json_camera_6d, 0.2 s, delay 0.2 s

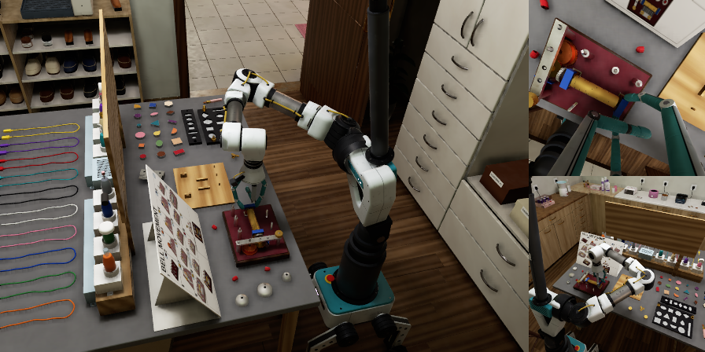R -49 108 1603, -6 73 68, -25 -67 70, 56, tips 0 53 154, 23 10 200, -23 10 200. Base. Camera 1228, 6 -74 -67
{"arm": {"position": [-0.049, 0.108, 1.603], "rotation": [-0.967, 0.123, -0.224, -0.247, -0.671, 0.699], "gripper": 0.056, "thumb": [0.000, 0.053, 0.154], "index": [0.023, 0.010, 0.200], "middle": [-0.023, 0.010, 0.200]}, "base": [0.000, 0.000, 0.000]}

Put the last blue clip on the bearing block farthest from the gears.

{"arm": {"position": [-0.050, 0.114, 1.608], "rotation": [-0.967, 0.123, -0.224, -0.248, -0.670, 0.700], "gripper": 0.042, "thumb": [0.000, 0.053, 0.154], "index": [0.011, 0.008, 0.197], "middle": [-0.012, 0.009, 0.197]}, "base": [0.000, 0.000, 0.000]}
